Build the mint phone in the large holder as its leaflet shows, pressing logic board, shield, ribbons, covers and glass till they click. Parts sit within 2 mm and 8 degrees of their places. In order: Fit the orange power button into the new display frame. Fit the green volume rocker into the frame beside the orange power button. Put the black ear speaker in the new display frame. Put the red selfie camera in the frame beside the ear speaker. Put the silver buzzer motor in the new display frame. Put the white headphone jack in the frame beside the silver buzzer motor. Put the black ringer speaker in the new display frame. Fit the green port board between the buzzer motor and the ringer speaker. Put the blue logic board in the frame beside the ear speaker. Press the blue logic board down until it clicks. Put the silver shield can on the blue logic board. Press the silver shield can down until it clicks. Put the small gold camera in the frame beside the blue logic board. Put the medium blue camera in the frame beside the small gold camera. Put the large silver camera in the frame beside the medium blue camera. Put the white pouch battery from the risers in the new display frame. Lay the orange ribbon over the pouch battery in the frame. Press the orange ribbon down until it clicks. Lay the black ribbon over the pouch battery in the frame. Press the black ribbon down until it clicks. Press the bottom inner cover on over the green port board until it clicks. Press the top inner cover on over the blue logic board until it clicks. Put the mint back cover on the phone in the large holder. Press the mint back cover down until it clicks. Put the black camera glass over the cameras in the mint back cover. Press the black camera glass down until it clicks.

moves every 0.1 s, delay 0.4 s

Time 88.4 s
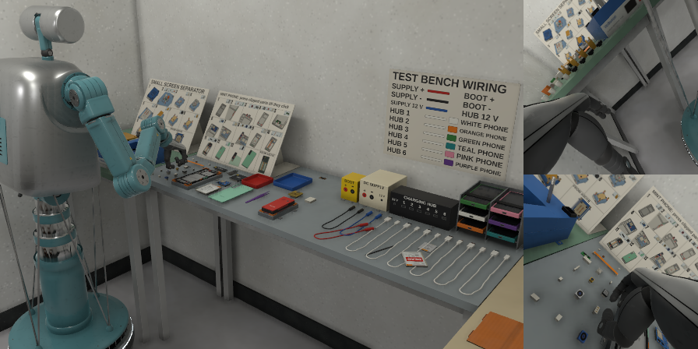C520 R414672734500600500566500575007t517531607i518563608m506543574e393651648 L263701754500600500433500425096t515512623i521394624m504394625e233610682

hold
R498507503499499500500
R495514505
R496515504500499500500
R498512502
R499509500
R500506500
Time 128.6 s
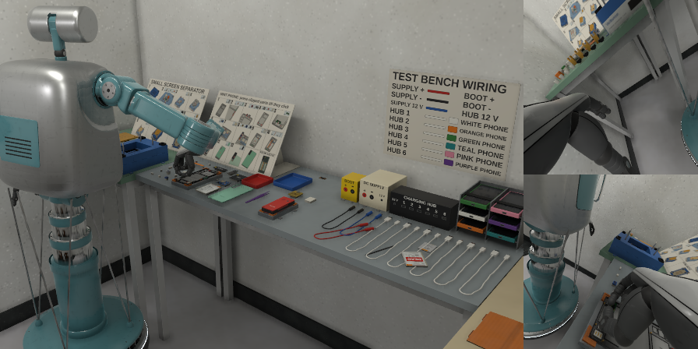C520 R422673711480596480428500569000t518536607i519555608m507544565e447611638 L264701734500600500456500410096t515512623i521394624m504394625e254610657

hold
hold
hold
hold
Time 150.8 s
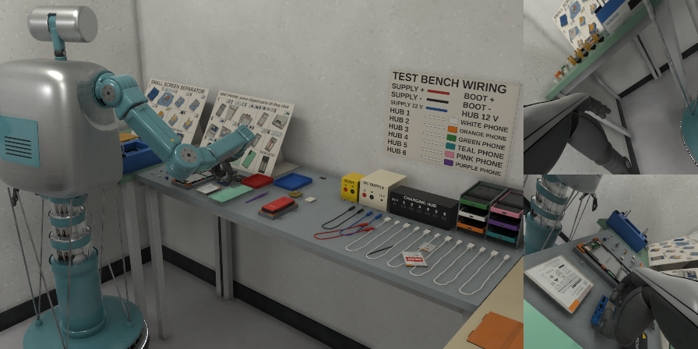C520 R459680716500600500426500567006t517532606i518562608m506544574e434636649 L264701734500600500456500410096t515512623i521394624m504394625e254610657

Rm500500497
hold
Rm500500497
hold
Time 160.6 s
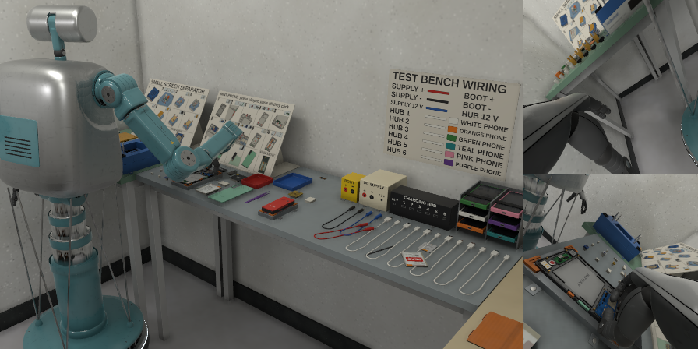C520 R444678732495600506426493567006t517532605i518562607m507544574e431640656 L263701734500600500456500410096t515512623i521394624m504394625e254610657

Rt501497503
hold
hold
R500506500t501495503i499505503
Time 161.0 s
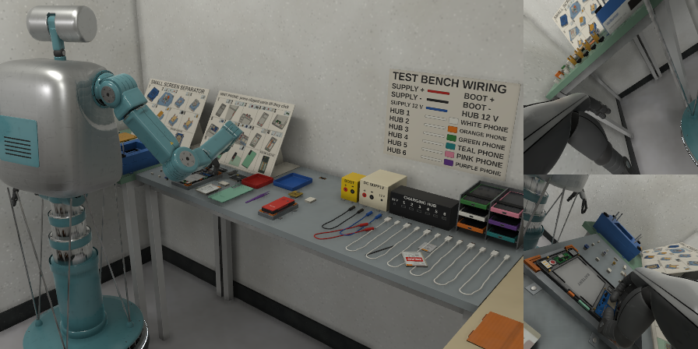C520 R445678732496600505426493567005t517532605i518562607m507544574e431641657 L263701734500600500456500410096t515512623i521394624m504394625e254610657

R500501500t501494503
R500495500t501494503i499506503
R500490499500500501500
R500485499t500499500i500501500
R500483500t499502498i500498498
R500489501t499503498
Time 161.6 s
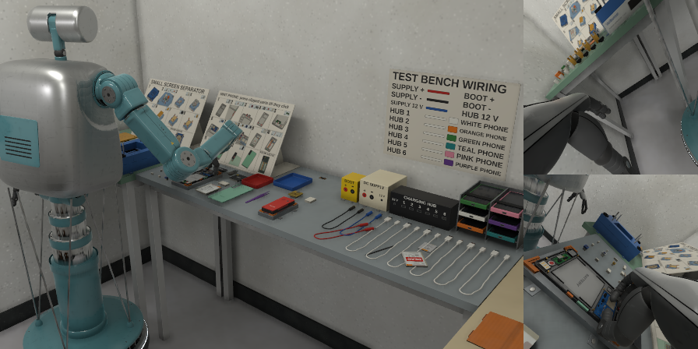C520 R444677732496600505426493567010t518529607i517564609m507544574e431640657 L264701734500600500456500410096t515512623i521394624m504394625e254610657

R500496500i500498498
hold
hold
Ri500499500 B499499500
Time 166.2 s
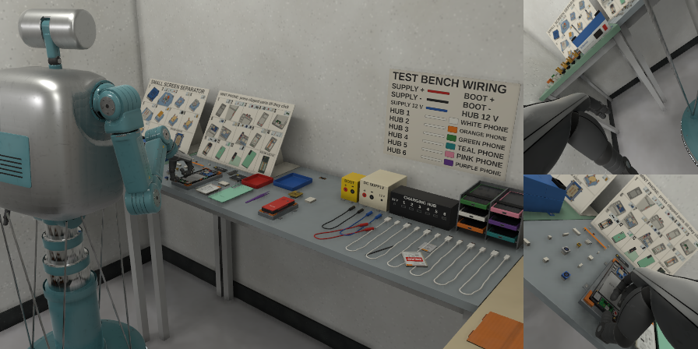C520 R422675710500600500567500575012t517528606i518566608m507544574e406658626 L275701692500600500455500411096t515512623i521394624m504394625e264610615

R500502500e506499498
hold
hold
hold
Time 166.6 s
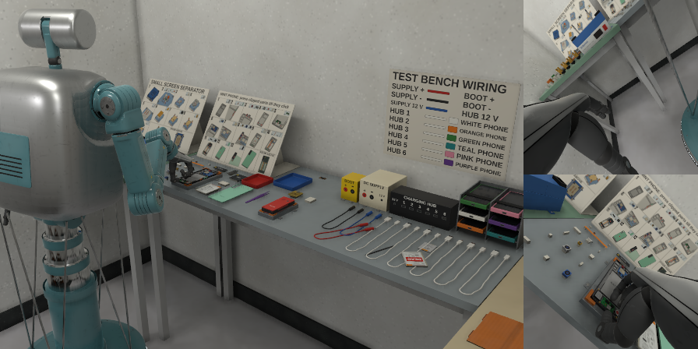C520 R422677711500600500567500575012t517528606i518566608m507544574e408657625 L275701692500600500455500411096t515512623i521394624m504394625e264610615

R500500499
R499500499
R498500498
hold
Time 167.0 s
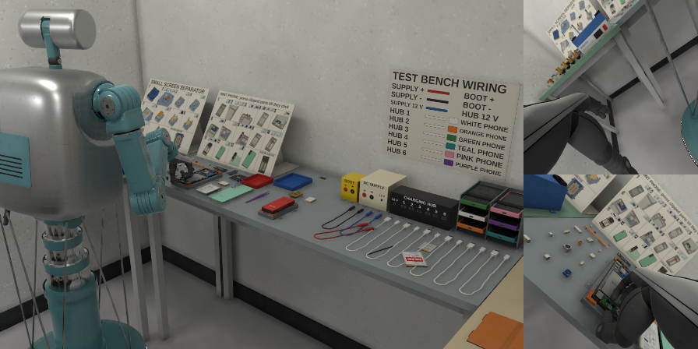C520 R422678711500600500567500575012t517528606i518566608m507544574e410657625 L275701692500600500455500411096t515512623i521394624m504394625e264610615

hold
hold
hold
R500497499
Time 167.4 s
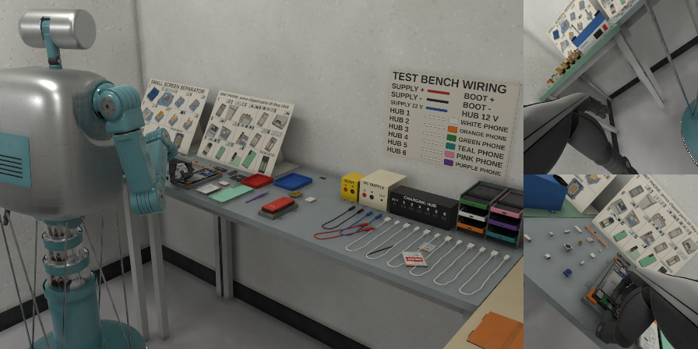C520 R422677710500600500567500575012t517528606i518566608m507544574e409657624 L275701692500600500455500411096t515512623i521394624m504394625e264610615

R500493499
R501490499
R502488498
R504489497
R504492497
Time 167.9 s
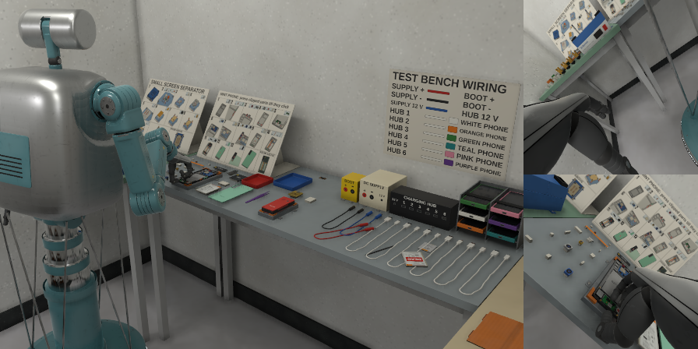C520 R422677710500600500567500575012t517528606i518566608m507544574e409657624 L275701692500600500455500411096t515512623i521394624m504394625e264610615

hold
hold
R500500500
hold
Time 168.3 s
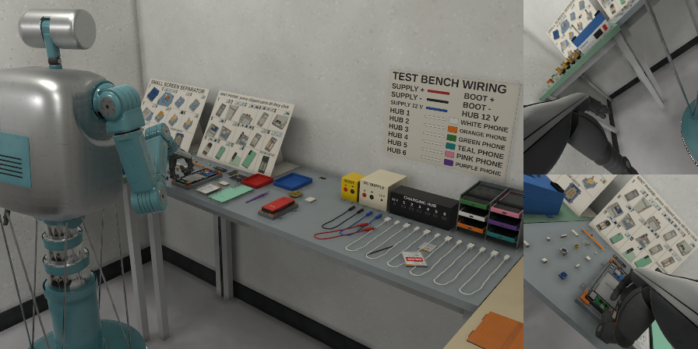C520 R423672709500600500567500575012t517528606i518566608m507544574e410657625 L275701692500600500455500411096t515512623i521394624m504394625e264610615

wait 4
R493506502
R487511503
R489511503
R496509501500501500500
R500506500
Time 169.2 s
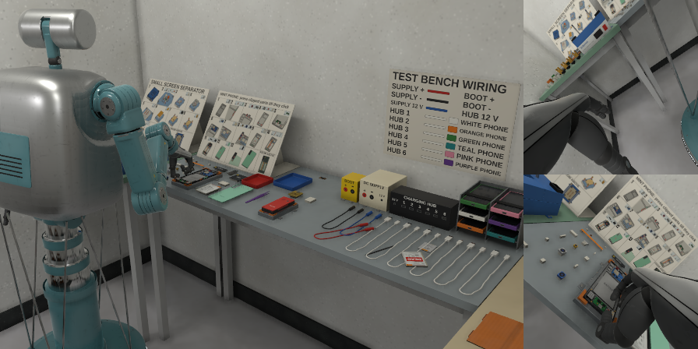C520 R423672709500600500567500575012t517528606i518566608m507544574e411657625 L275701692500600500455500411096t515512623i521394624m504394625e264610615

R500504500
hold
hold
hold
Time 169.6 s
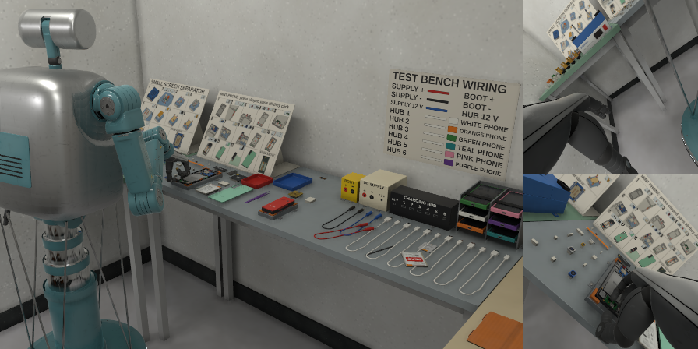C520 R419676709500600500567500574012t517528606i518566608m507544574e408657625 L275701692500600500455500411096t515512623i521394624m504394625e264610615

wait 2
R500501500
R500502500
hold
R500501500
hold
R500502500
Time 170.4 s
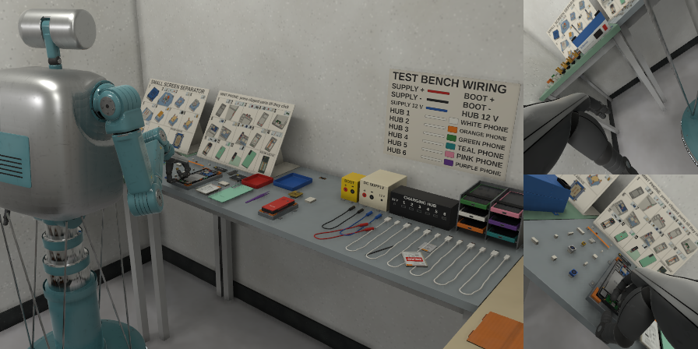C520 R419677710500600500567500574012t517528606i518566608m507544574e408657624 L275701692500600500455500411096t515512623i521394624m504394625e264610615

hold
hold
hold
R500501499
hold
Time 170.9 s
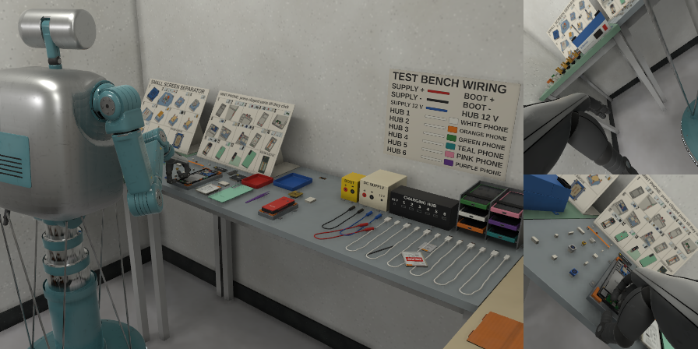C520 R419677710500600500567500574012t517528606i518566607m507544574e407657624 L275701692500600500455500411096t515512623i521394624m504394625e264610615

R499501499i499501501
hold
R499501499
R499501499500500500500
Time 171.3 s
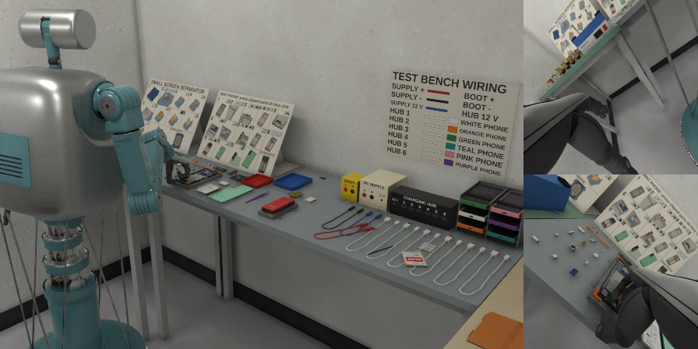C520 R419678710500600500567500574012t517528606i518566607m507544574e407657624 L275701692500600500455500411096t515512623i521394624m504394625e264610615

hold
R500502499
hold
hold
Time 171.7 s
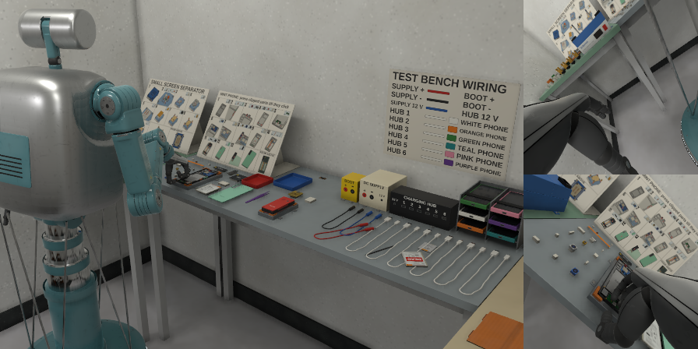C520 R419678709500600500567500574013t517528606i517567608m507544574e407657623 L275701692500600500455500411096t515512623i521394624m504394625e264610615

R500498500
R501494500
R503490501
R506487502i500499499
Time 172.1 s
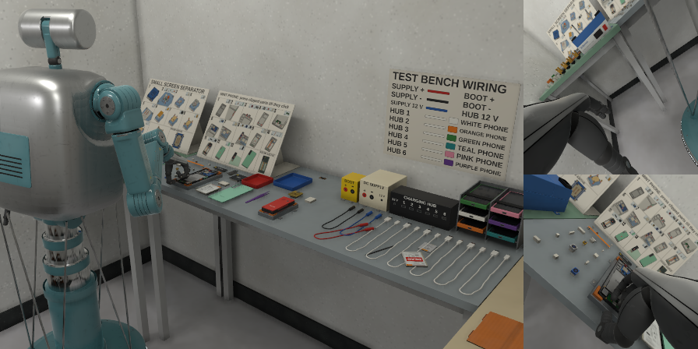C520 R419678709500600500567500574013t517528606i517567608m507544574e407657623 L275701692500600500455500411096t515512623i521394624m504394625e264610615

R507488503
R507491503
R504495502
hold
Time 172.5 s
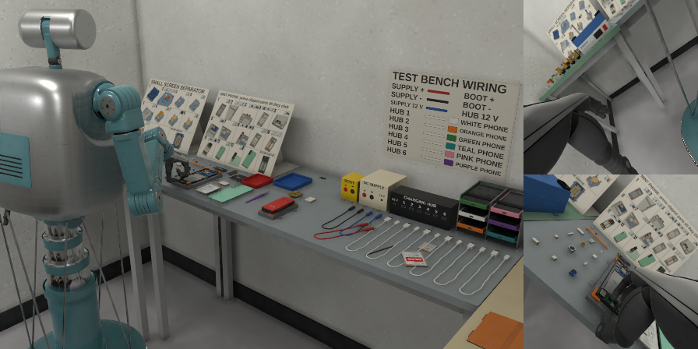C520 R419675709500600500567500574013t517528606i517567608m507544574e408657624 L275701692500600500455500411096t515512623i521394624m504394625e264610615

R500500500
hold
hold
hold
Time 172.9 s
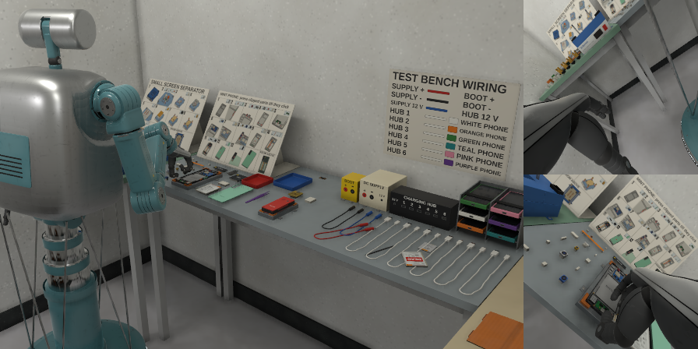C520 R422672710500600500567500574013t517527606i517566608m507544574e409657627 L275701692500600500455500411096t515512623i521394624m504394625e264610615

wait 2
B503504500
B512513500
B522524501
B529532501
B532535501
B528531501
B519522501
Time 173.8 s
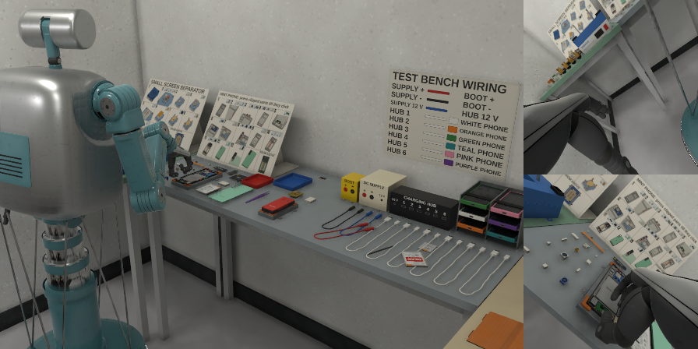C520 R421671712500600500567500574013t517527606i517566608m507544574e408657630 L274701694500600500455500411096t515512623i521394624m504394625e263610618

B508509500
hold
hold
hold
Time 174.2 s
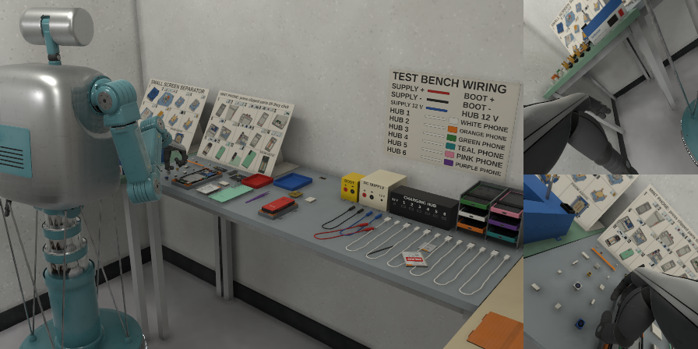C520 R414672732500600500567500574013t517527606i517566608m507544574e401657648 L266701712500600500456500410096t515512623i521394624m504394625e257610635

hold
hold
hold
R501498503500495500500t500505500i500495500
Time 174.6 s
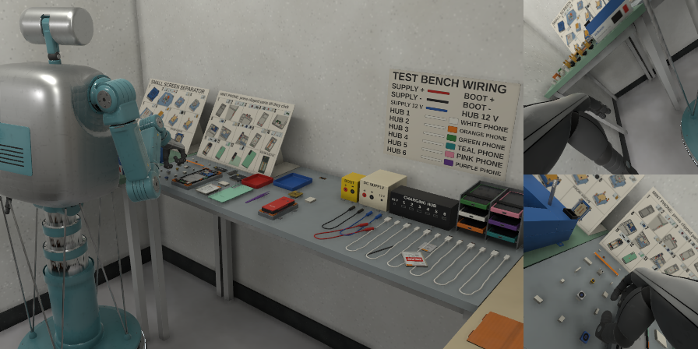C520 R413672734500600500567500574013t517527606i517566608m507544574e400657651 L266701715500600500456500410096t515512623i521394624m504394625e255610638

R502497507500489500500
R504498512500481500500
R504499516500474500500i500495500
R505499518500469500500t500501500i500495500
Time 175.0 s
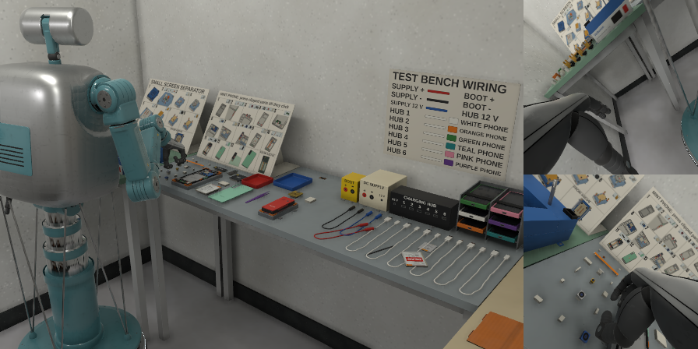C520 R413672734500600500567500574013t517527606i517566608m507544574e400657651 L265701715500600500456500410096t515512623i521394624m504394625e255610638

R506499520500467501500t500502500
R506500521501466501500t500503500i500495500
R506500521501465501500t500503500i500495500
R506500521500465500500t500503500i500495500
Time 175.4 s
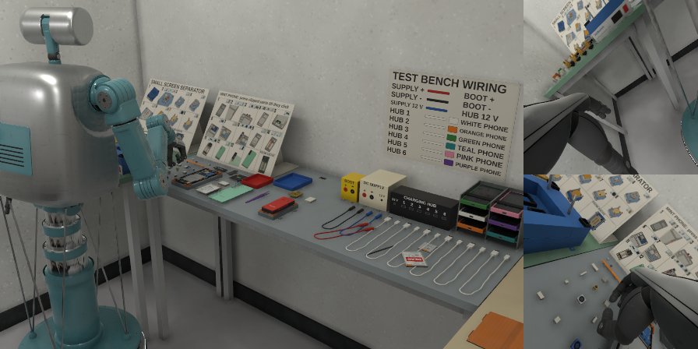C520 R414671739500600500545500589005t517532607i518561608m507544574e408655652 L265701715500600500456500410096t515512623i521394624m504394625e255610638

R507499521500465500500t500503500i500495500
R506500521500465501500t500503500i500497500
R506500520501466501500t500503500
R505501519501469501500t500504499
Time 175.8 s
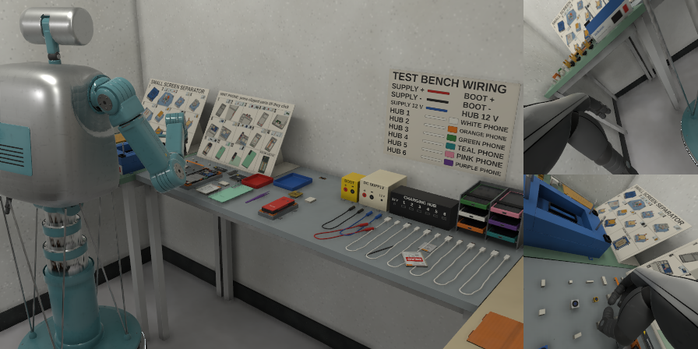C520 R416671747500600500497500600000t517535607i519555608m507544574e422649657 L265701715500600500456500410096t515512623i521394624m504394625e255610638

R504503516500473500500t500505499
R503505511500482500500t500501499i500498499
R502506506500490500500t501501499i501497498m500500499
R501505502t501501499m500500497
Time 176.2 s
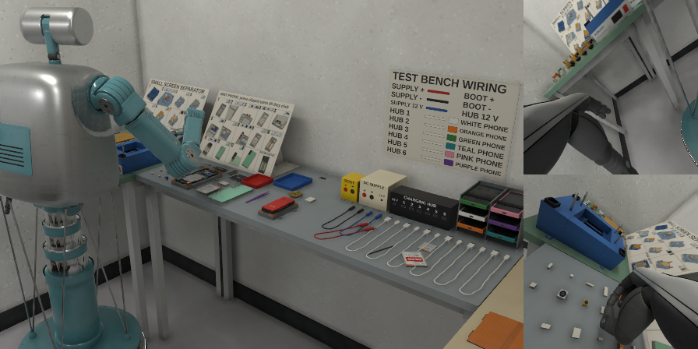C520 R419671756500600500449500586000t517538607i519552608m507544574e431641668 L265701715500600500456500410096t515512623i521394624m504394625e255610638

hold
Rt500502499m500500497
Rm500500497
hold
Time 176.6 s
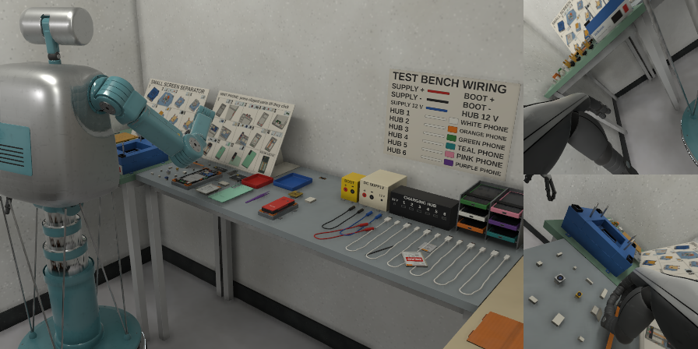C520 R420673761500600500426500568000t517539607i519551608m507544574e432636678 L265701715500600500456500410096t515512623i521394624m504394625e255610638

hold
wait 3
R495509494
R492517489
R494517491
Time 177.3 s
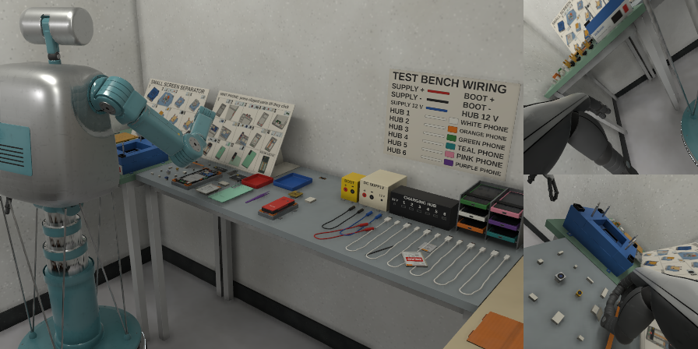C520 R420673761500600500426500567000t518539606i520551608m507544569e432636678 L265701715500600500456500410096t515512623i521394624m504394625e255610638

R498511497t500501499
R500507500
hold
R501501501
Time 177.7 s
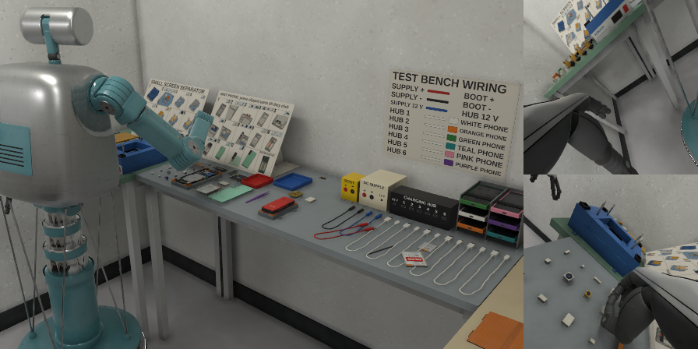C520 R418678758500600500426500567000t517539606i520551608m507544569e431638676 L265701715500600500456500410096t515512623i521394624m504394625e255610638

R501501502i500499499
R502501503
R502500503
R502500503
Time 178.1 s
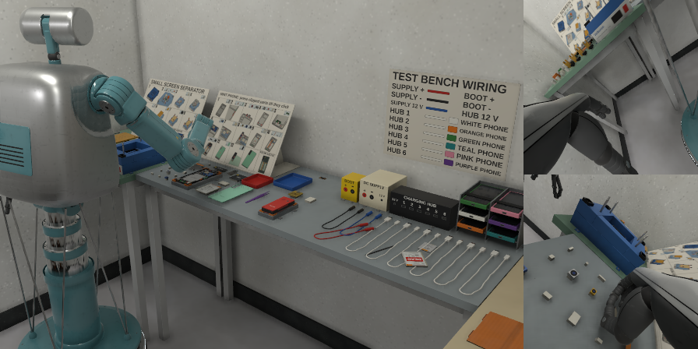C520 R418680758500600500426500567000t517539606i520551608m507544569e431639674 L265701715500600500456500410096t515512623i521394624m504394625e255610638

R502500502
R502501502
R502501502
R502500502
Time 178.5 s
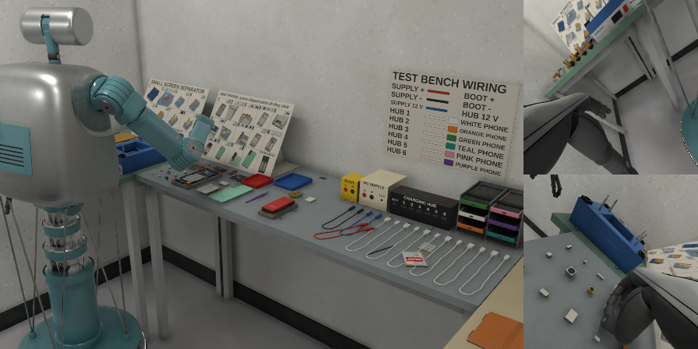C520 R419680759500600500426500567000t517539606i520551607m507544569e431638676 L265701715500600500456500410096t515512623i521394624m504394625e255610638

R503500502
R502501502
R502501502
hold
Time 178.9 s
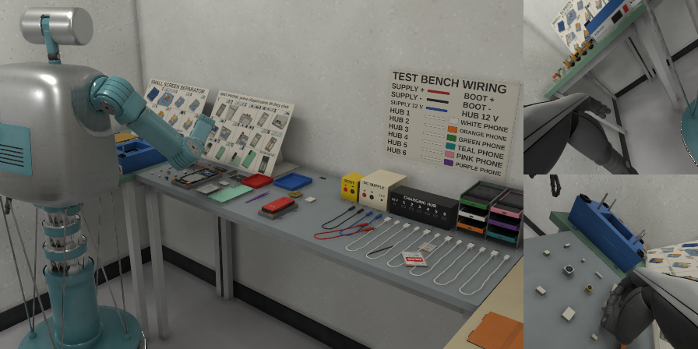C520 R420680760500600500426500567000t517539606i520551607m507544569e431638677 L265701715500600500456500410096t515512623i521394624m504394625e255610638

hold
hold
R500497500t500500499i500501500
R500493500t500495502i499507501m500500502
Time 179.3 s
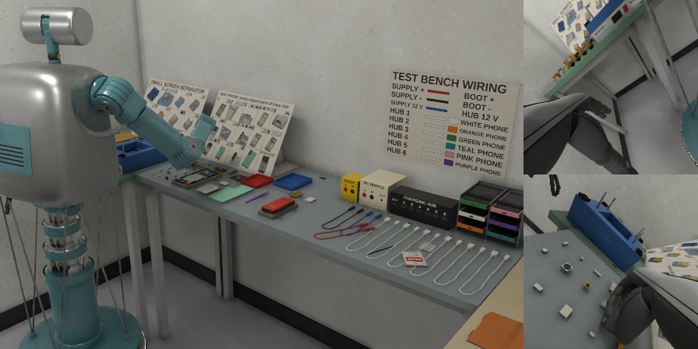C520 R421680761500600500426500567000t517539606i520551607m507544569e431638677 L265701715500600500456500410096t515512623i521394624m504394625e255610638

R503491503499500501500t500490501i498513501
R506492506497499503500t500489500i498514500m500501503
R507493508495499504500t500492500m500500502
R506493507495500504500t500496500m500499504
R503495504t500499500i500501500
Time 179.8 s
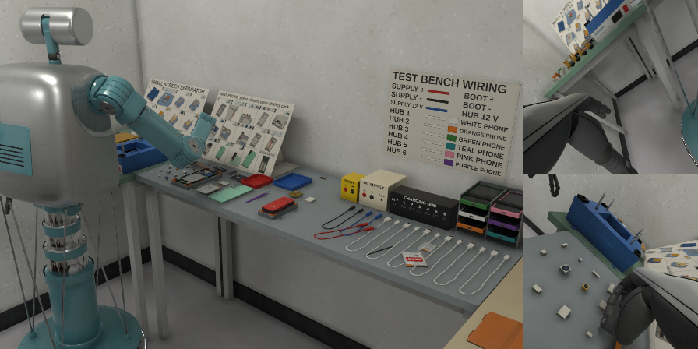C520 R421679761500600500426500567000t517537607i519555608m507544570e431637678 L265701715500600500456500410096t515512623i521394624m504394625e255610638

hold
hold
hold
hold
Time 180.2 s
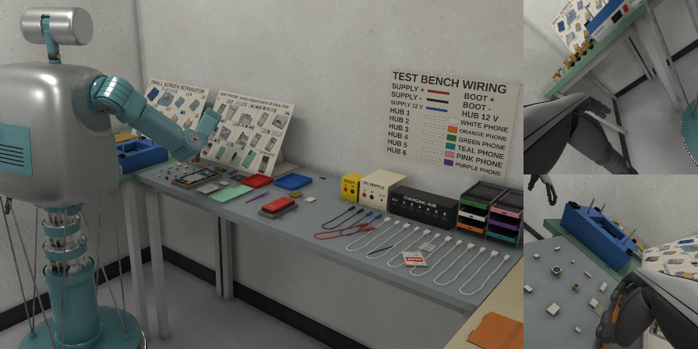C520 R423676764494600494426500567012t517527607i517567608m507543573e432633684 L265701715500600500456500410096t515512623i521394624m504394625e255610638

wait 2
R497507497500502500500
R494514494500504500500
R495515495
R498511499
R499508500
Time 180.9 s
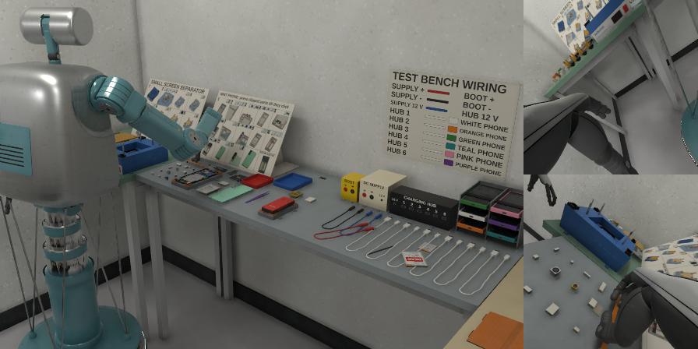C520 R423676764494600494426500567012t517528606i518566608m507543575e432633684 L265701715500600500456500410096t515512623i521394624m504394625e255610638

R500505500
hold
hold
hold
